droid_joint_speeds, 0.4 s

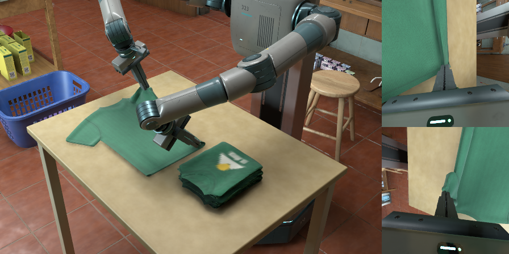R joints 108 39 -114 101 -59 85 -29, 524 -219 98, -36 5 -93, 92 -11 -37, 2. L joints 89 5 -114 47 -51 110 -58, 597 92 26, -69 9 -72, -71 9 69, 2. Torso joints 590. Base. Camera 1534 886 936, -62 -54 -57, -66 75 1

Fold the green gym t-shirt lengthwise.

[-0.30, -0.29, 0.02, -0.87, 0.24, 0.42, -0.50, 1.00, 0.00, 0.00, 0.00, 0.01, 0.00, 0.00, 0.00, 1.00, 0.000, 0.000, 0.000, 0.000]
